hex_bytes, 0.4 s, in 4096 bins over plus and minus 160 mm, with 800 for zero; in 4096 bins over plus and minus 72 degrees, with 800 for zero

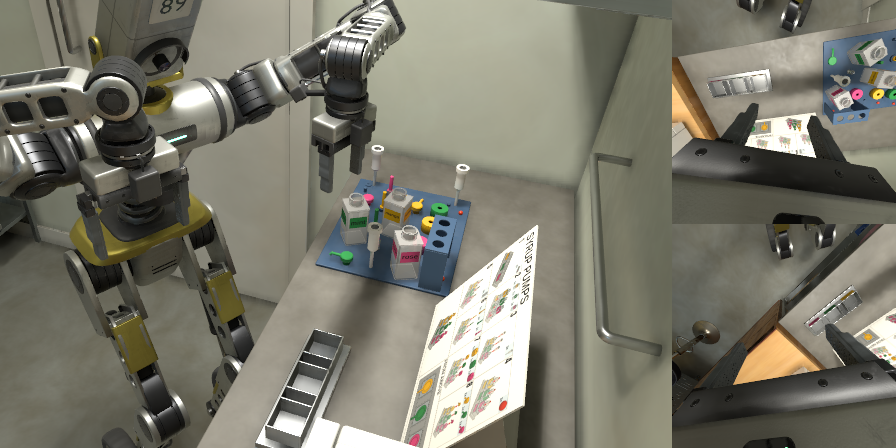R -237 516 649, 0 100 0, 75 0 67, 110. L 37 556 875, 0 100 0, 63 0 77, 69. Base. Camera 920, 3 60 80, 100 -5 0

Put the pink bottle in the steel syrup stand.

80080080080080080000077FBE3B7D8038016335F4800800800
